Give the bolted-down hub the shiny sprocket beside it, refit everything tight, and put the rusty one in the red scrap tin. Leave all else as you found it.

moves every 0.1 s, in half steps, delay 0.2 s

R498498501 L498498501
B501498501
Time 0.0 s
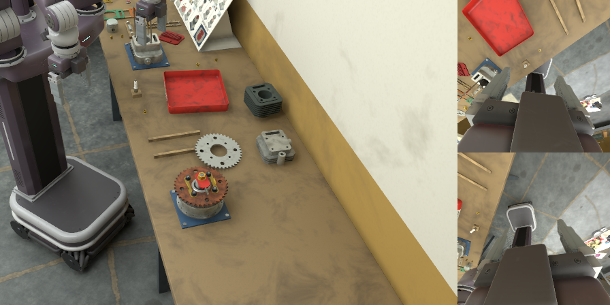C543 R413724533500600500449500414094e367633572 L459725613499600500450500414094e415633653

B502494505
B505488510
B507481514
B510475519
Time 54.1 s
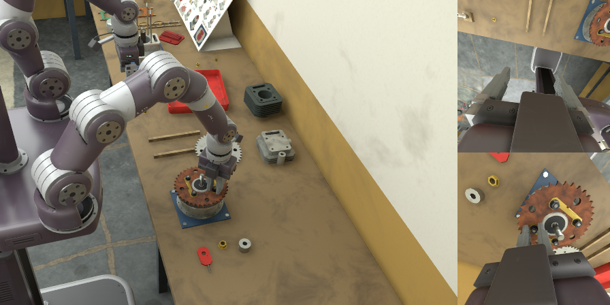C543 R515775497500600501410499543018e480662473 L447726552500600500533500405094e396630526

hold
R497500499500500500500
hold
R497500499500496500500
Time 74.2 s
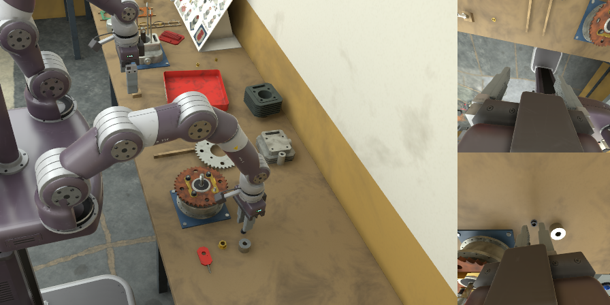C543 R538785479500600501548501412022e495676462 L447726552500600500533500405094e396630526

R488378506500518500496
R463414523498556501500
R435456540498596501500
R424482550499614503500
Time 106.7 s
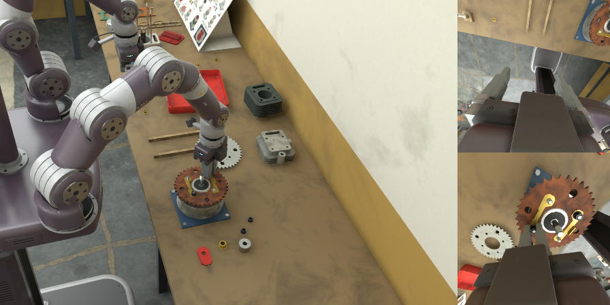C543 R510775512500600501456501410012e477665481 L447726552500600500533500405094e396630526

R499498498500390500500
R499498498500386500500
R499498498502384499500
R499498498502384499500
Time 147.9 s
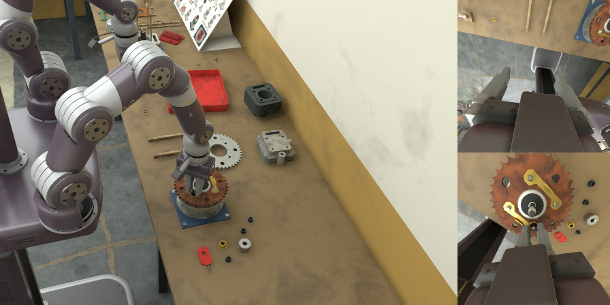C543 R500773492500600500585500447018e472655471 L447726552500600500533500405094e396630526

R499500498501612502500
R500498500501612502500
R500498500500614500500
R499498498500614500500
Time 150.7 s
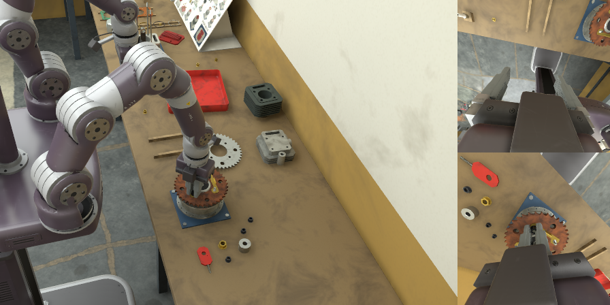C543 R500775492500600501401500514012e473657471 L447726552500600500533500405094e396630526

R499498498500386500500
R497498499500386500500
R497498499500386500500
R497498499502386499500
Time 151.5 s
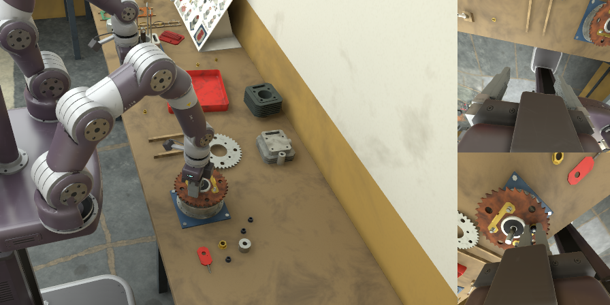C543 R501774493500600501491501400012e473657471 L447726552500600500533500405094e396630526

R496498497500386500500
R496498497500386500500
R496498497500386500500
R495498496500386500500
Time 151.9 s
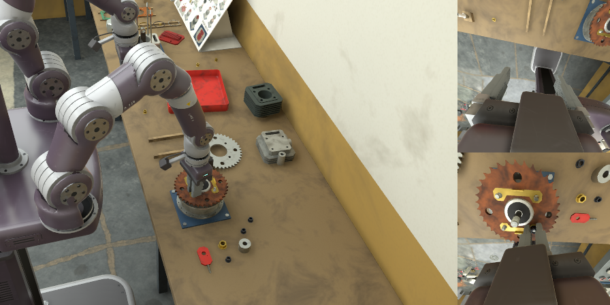C543 R501774493500600501577501437012e473657471 L447726552500600500533500405094e396630526

R497498495500386500500
R497498495500386500500
R497498495500386500500
R497498495502386499500
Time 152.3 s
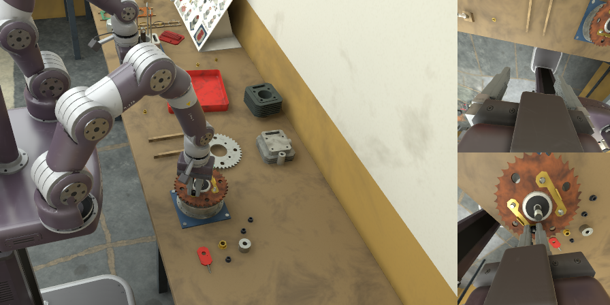C543 R500774493499600501600501508012e473657471 L447726552500600500533500405094e396630526

R500498496502386499500
R500498496499386498500
R500498496499390498500
R500498496501410497500
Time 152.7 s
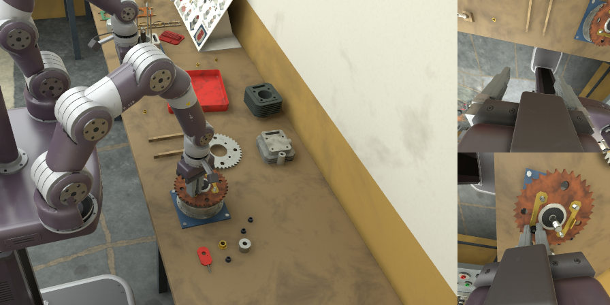C543 R500774493500600500550500587012e473657471 L447726552500600500533500405094e396630526

R500498496502436499510
R501498497500466500506
R501496497
R499492498
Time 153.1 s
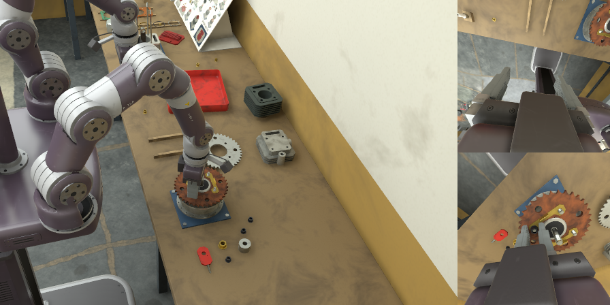C543 R500774492500600501512499599018e473657471 L447726552500600500532500405094e396630526

R497486499500506500500
R497488499500528500500
R499496498500556500500
R499500498500584500500
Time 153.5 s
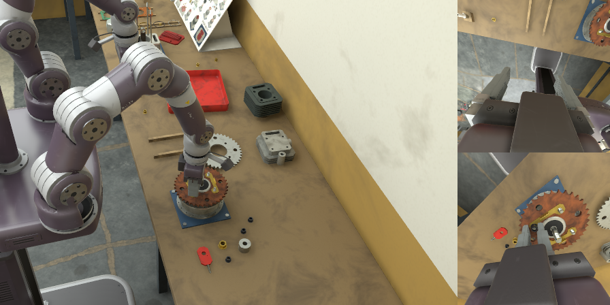C543 R500772492500600501521500598018e472656470 L447726552500600500532500405094e396630526

R499500498500604500500
R499498498500612500500
R497498499498614501500e505496504 Le500500500
R498498501498612501500
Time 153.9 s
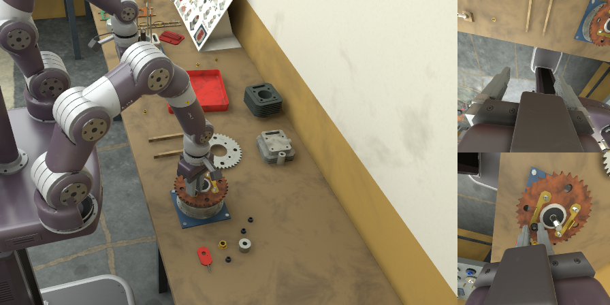C543 R500772492500600501581499559018e472656470 L447726552500600500533500405094e396630526

R500498500500612500500
R499500498500614500500
R499500498500612500500
R497498499500612500500
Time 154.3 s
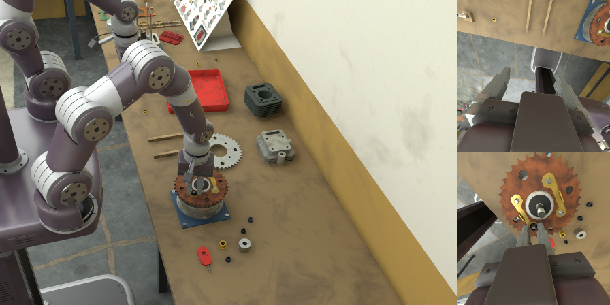C543 R500773492500600501594500467018e472655471 L447726552500600500533500405094e396630526

R497498499501614502500
R499498498501614502500
R499498498500612500500
R497498499500612500500
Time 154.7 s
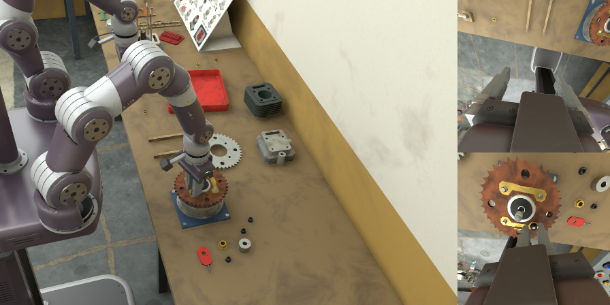C543 R500772492500600501536501407018e472655471 L447726552500600500533500405094e396630526

R497498499500612500500
R499498498500612500500
R500498500500612500500
R500500500501614502500
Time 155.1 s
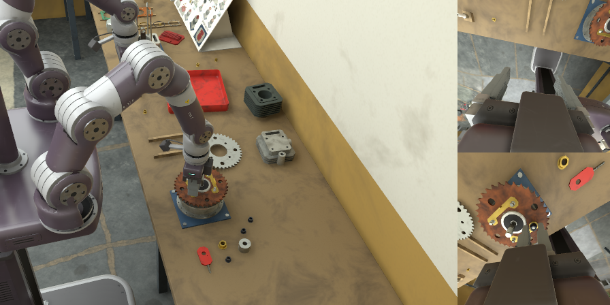C543 R500772492500600501453501412018e472655471 L447726552500600500533500405094e396630526

R499500498501614502500
R499498498500612500500
R499498498500612500500
R497498499500612500500
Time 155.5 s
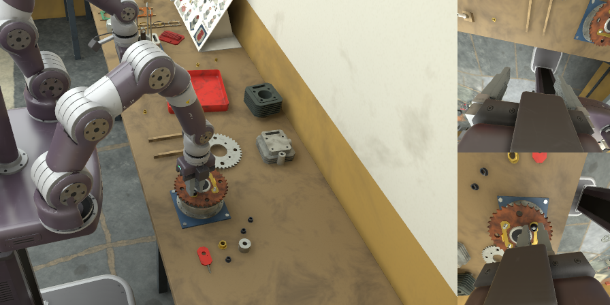C543 R500772492500600501405501468018e472655471 L447726552500600500533500405094e396630526

R497498499500610500500
R499498498500592500500
R499500498500570500500
R499506498500540500500
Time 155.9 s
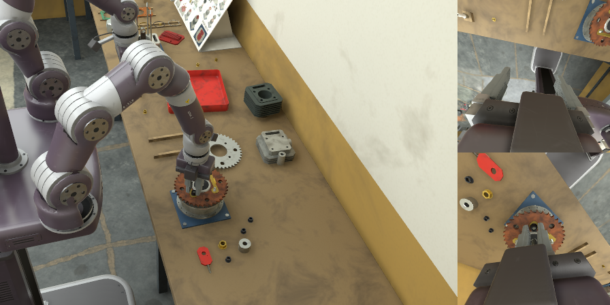C543 R500772492500600501413500550018e472655471 L447726552500600500533500405094e396630526

R499512498
hold
R497502499
hold
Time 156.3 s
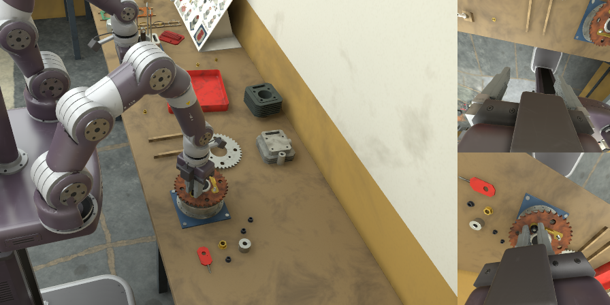C543 R500774492500600501420500560018e473656471 L447726552500600500533500405094e396630526

hold
R499498498500500500482
hold
hold
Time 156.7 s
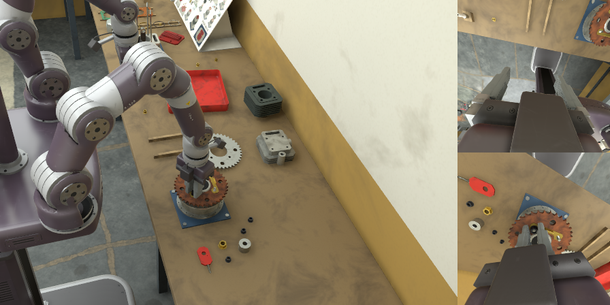C543 R500774492500600501420500560013e473656471 L447726552500600500533500405094e396630526

hold
R500498500500496500500
R500498500500474500500
R500498500500450500500
R500498500500422500500
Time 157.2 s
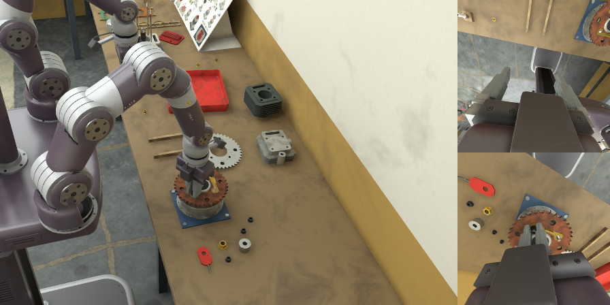C543 R500774492500600501417500556012e473656471 L447726552500600500532500405094e396630526

R500498500500402500500
R500498500502394499500
R500498500502392499500
R498496501500392500500
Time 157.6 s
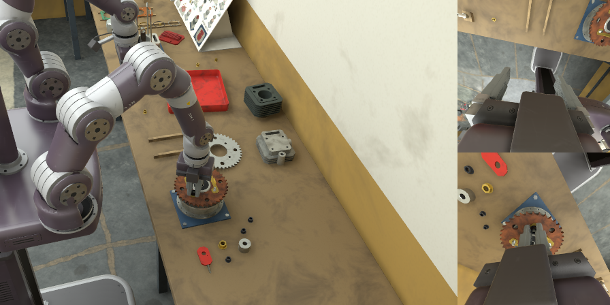C543 R500774492500600501400500497012e473656471 L447726552500600500532500405094e396630526

R497496499499392498500
R497496499502392499500
R497496499500390500500
R497496499500390500500
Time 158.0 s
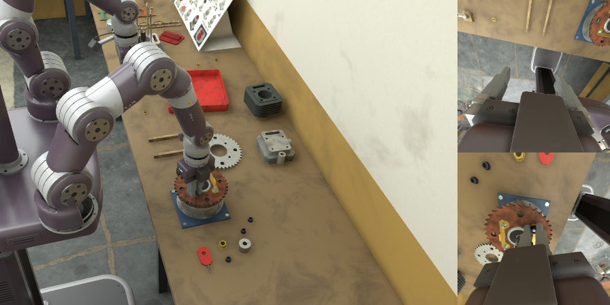C543 R501774492501600501434501425012e473656471 L447726552500600500533500405094e396630526

R497496499500392500500
R496496497500392500500
R496496497500390500500
R496496497500390500500
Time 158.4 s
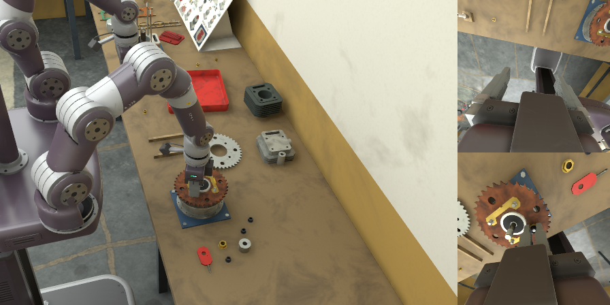C543 R501774493500600501511501401012e473656471 L447726552500600500533500405094e396630526

R496496497500392500500
R496494497500392500500
R498494496500392500500
R498494496500392500500
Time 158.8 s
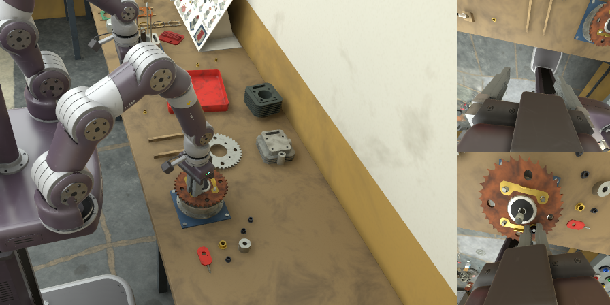C543 R501774493500600501581501441012e473656471 L447726552500600500533500405094e396630526

R498494496499392498500
R500494496501390497500
R500494496502390499500
R500494496499392498500
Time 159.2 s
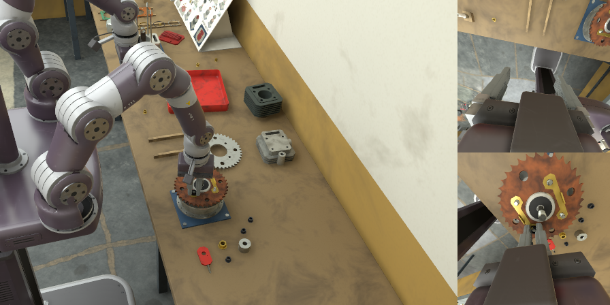C543 R500774493500600501598500520012e473656471 L447726552500600500533500405094e396630526

R500494496499396498500
R500494496499416498500
R500494496500440500500
R501496497500468500500
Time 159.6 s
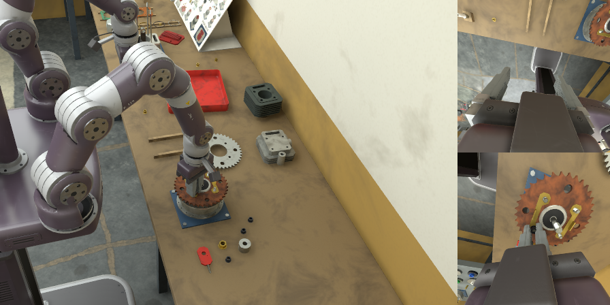C543 R500774493500600501555500584012e472656471 L447726552500600500532500405094e396630526

R501498497
hold
hold
R501480497
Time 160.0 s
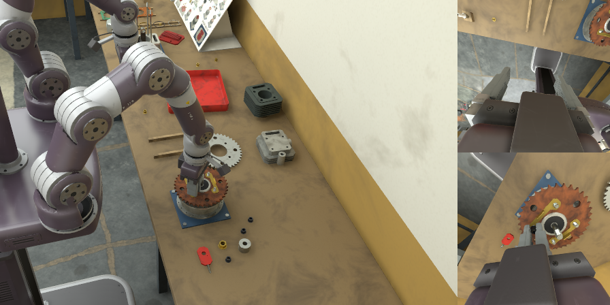C543 R500773493500600501536500593012e472656471 L447726552500600500532500405094e396630526

R506464495
R533466485500514500500
R566476475500528500500
R591486467500536500500
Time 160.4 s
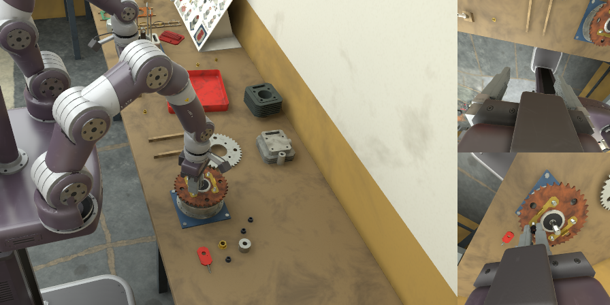C543 R503768491500600501540499592012e472653468 L447726552500600500532500405094e396630526

R602496462499542498500
R606500462499544498500
R606502462499544498500
R606508462499546498500
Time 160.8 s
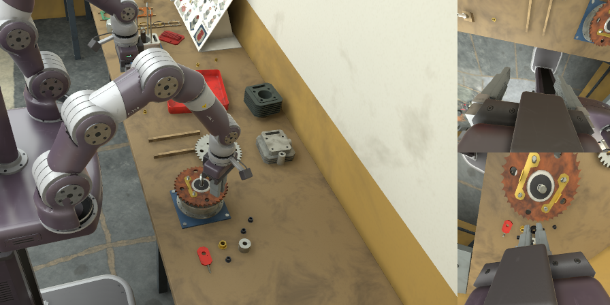C543 R522766485500600501562500578012e482658463 L447726552500600500533500405094e396630526

R598522464499548498500
R574554474499550498500
R546586484499552498500
R521604492499548498500
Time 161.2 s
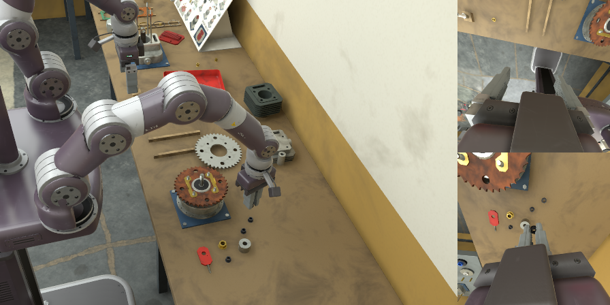C543 R544770477499600501585500552012e495672460 L447726552500600500533500405094e396630526

R504602498501542497500
R498576501501530497500
R496550502501516497500
R496532502499508498500
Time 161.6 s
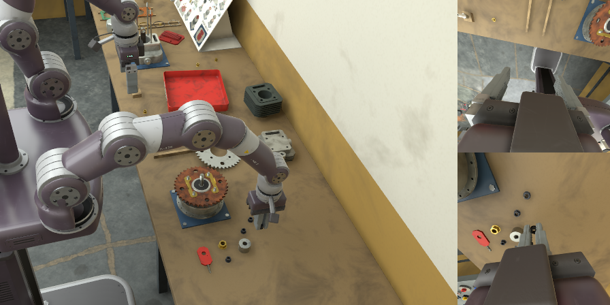C543 R549793476499600501598501520012e501688460 L447726552500600500532500405094e396630526

R497520499
R497510499
R498502501502500499510
R498500501
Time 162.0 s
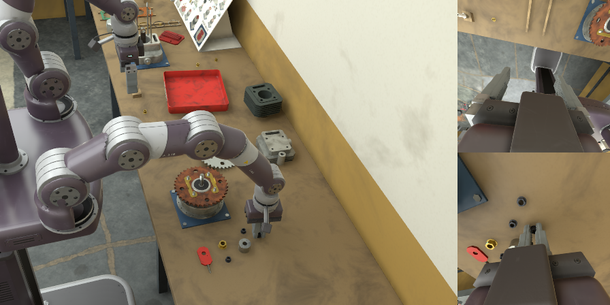C543 R549798476500600500599500516012e501692461 L447726552500600500532500405094e396630526

hold
hold
hold
hold
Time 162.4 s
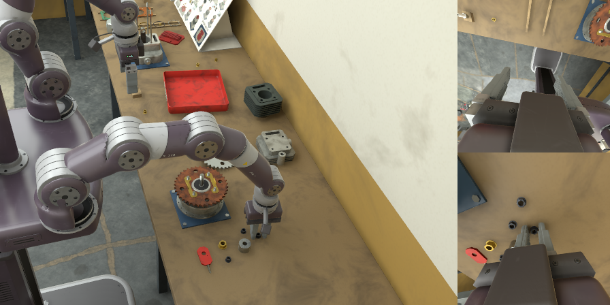C543 R549798476500600501599500516022e501692461 L447726552500600500533500405094e396630526

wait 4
R497472499
R497440499
R497412499
R497392499
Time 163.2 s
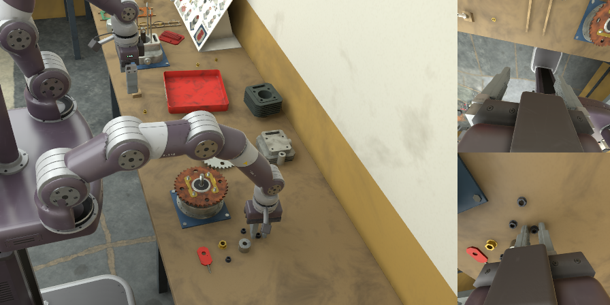C543 R549792476500600501599499516022e500687460 L447726552500600500533500405094e396630526

R497382499
R492386502498498501490
R464408514498496501500
R433434527499494503500
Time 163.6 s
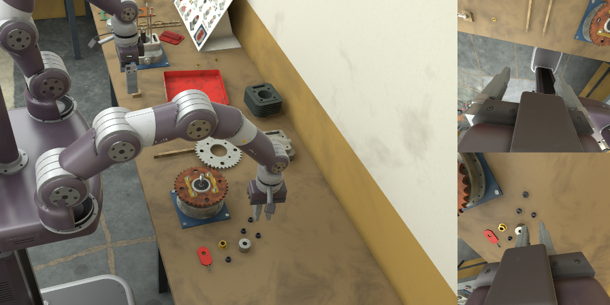C543 R548771476501600501599499516022e494670459 L447726552500600500533500405094e396630526

R408464540499492503500
R396486546501492502500
R389498547501492502500
R389500547499490503500
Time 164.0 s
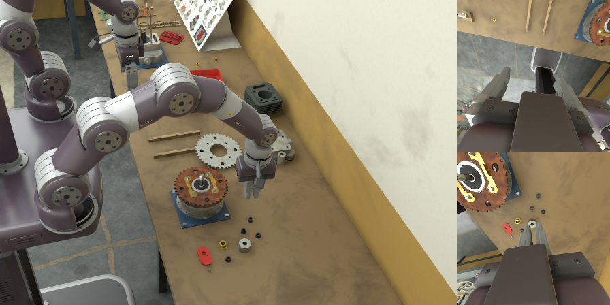C543 R530759484501600501598499522012e482657462 L447726552500600500533500405094e396630526

R391500546499490503500
R393500545501490502500e448470526 Le500500500
R404504540501492502500
R420514532501494502500
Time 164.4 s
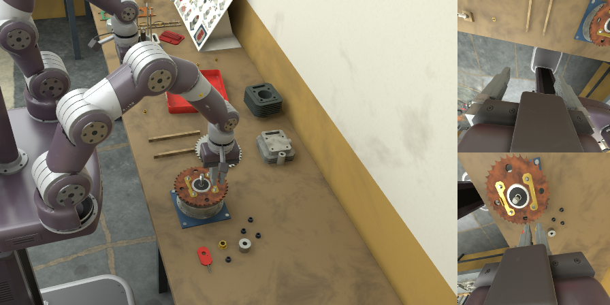C543 R510759493501600500596499528012e470650467 L447726552500600500533500405094e396630526

R449528519501496502500
R477540507
R492544502
R498540501
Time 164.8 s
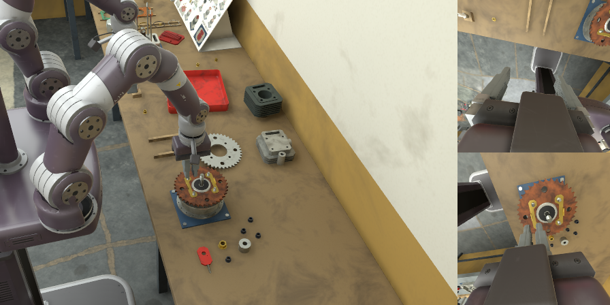C543 R496764499501600500595499532012e466651472 L447726552500600500532500405094e396630526

R500522500
hold
R496498497
hold
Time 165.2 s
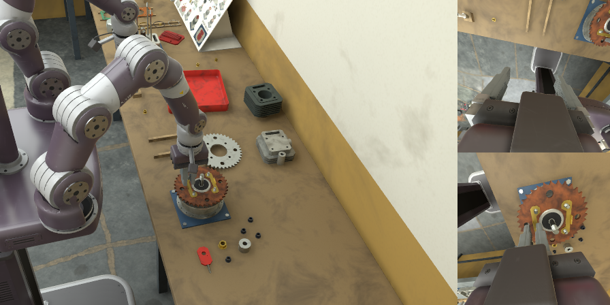C543 R496771499500600501595500532012e469654474 L447726552500600500533500405094e396630526

hold
hold
R497510499
R497520499
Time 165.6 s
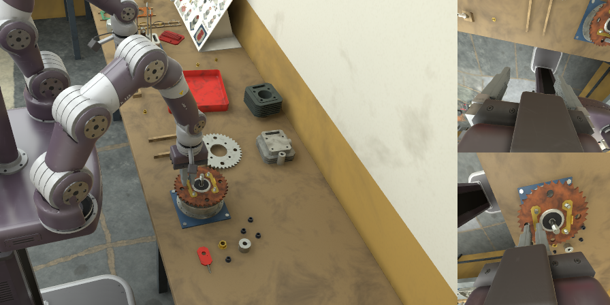C543 R495771499500600501595500532012e469654474 L447726552500600500533500405094e396630526

R497522499
R497516499
R500508500
hold
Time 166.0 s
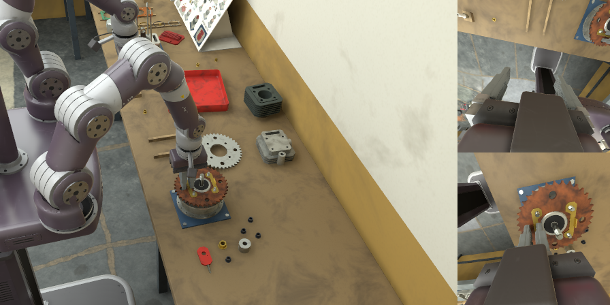C543 R495775499500600500595500532012e470657476 L447726552500600500533500405094e396630526

R499498498
R499498498500500500488
hold
hold
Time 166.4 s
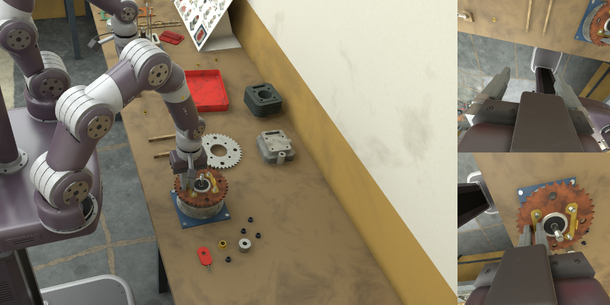C543 R495776499500600501595500532003e470657476 L447726552500600500533500405094e396630526

hold
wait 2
R496486497
R496474497
R496468497
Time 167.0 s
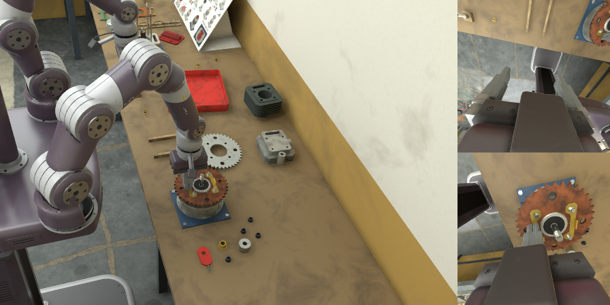C543 R495775499500600501595500532001e470657476 L447726552500600500533500405094e396630526

R497462499
R497442513
R497428533
R495446570
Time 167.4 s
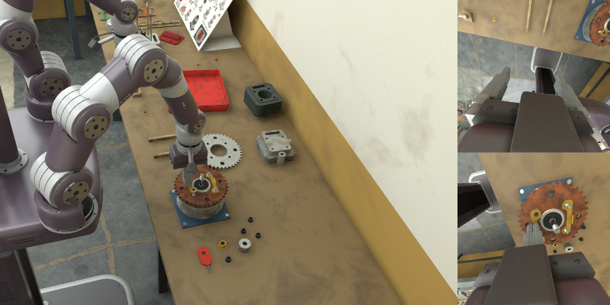C543 R495765500500600501595500532001e466651473 L447726552500600500533500405094e396630526

R494478602
R493496618
R492504621
R492526612
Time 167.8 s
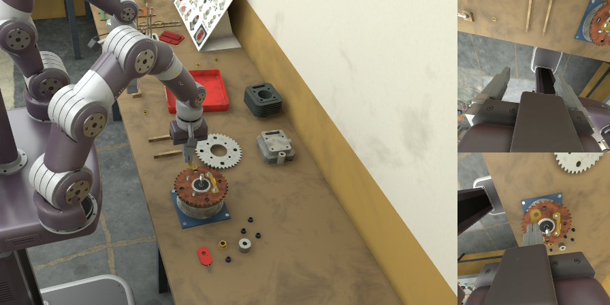C543 R494758520500600500595500532001e463653481 L447726552500600500533500405094e396630526

R492552594502500499500
R494582559
R497608524
R498618505
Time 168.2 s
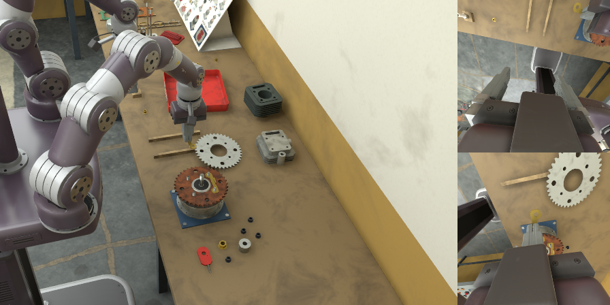C543 R492769540500600499595500532001e464668495 L447726552500600500532500405094e396630526

R497614499
R499588498
R499558498
R498536496
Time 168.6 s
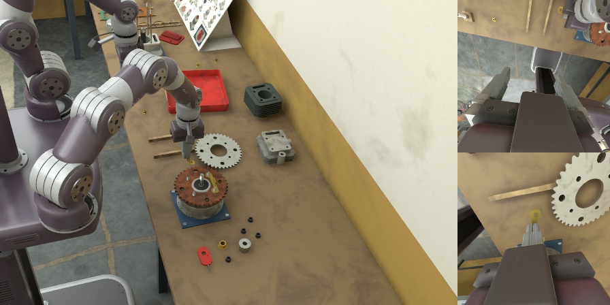C543 R492790541500600499595501532001e467684501 L447726552500600500533500405094e396630526

R498524496
hold
R499502498502500499510
hold
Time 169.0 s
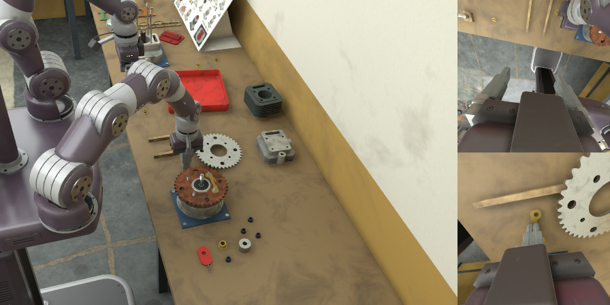C543 R492798541500600500595500532001e468688502 L447726552500600500533500405094e396630526

R498500496500500500500
hold
hold
hold
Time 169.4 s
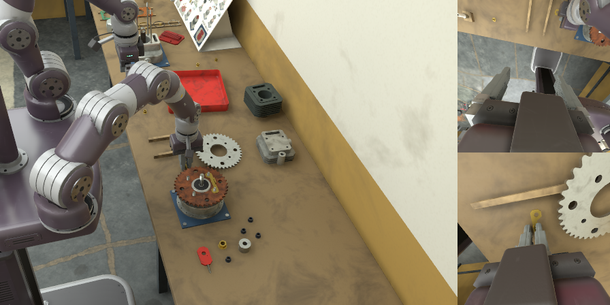C543 R492798541500600500595500532011e468688502 L447726552500600500533500405094e396630526

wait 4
R498472496
R498444496
R499416498
R499396498
R500384496
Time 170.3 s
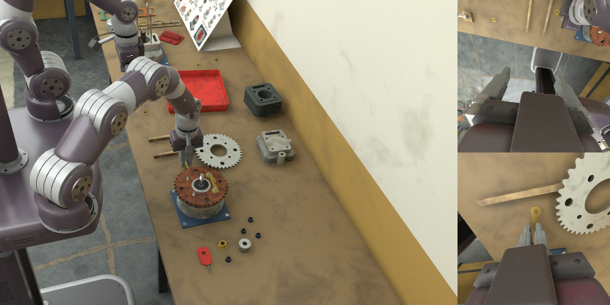C543 R492788541500600501595499532011e467680500 L447726552500600500533500405094e396630526

R503388492
R515404472
R532426448
R546458423
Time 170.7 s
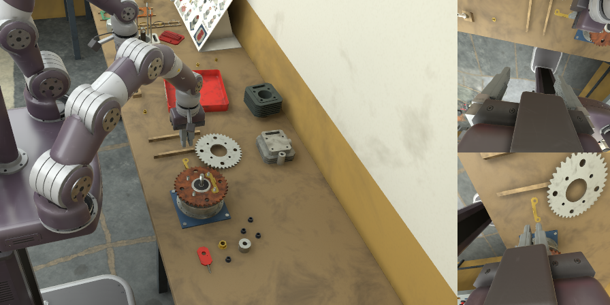C543 R493767540501600501595499532011e464664492 L447726552500600500533500405094e396630526

R556486407
R560498402
R561500404
R551506416
